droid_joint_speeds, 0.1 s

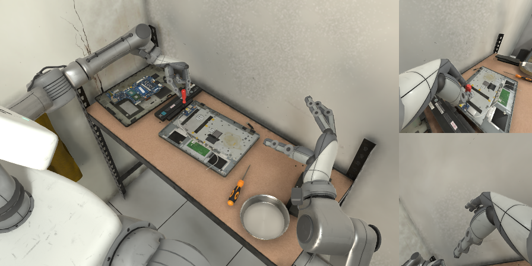R joints -11 39 31 132 -100 32 -133, 470 -319 396, 59 80 -10, 76 -51 40, 104, tips 9 -10 133, 25 112 135, 7 113 135, -11 113 131. L joints 62 29 -41 52 106 -72 -19, 737 83 116, -46 -42 -79, -64 77 -4, 1, tips 17 -38 134, 18 -63 137, 7 -48 69, -11 -36 71. Torso joints 614. Camera -41 -362 951, 57 29 -77, 40 -92 -5

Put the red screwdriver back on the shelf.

[0.00, 0.00, 0.00, 0.00, -0.01, 0.00, 0.01, 0.00, 0.000, 0.000, 0.000, 0.000, 0.000, 0.000, 0.000, 0.000, 0.000, 0.000, 0.000, 0.000, -0.17, 0.15, -0.04, 0.43, -0.09, 0.30, 0.39, 1.00, 0.000, 0.000, 0.000, 0.000, 0.000, 0.000, 0.000, 0.000, 0.000, 0.000, 0.000, 0.000, -0.001]
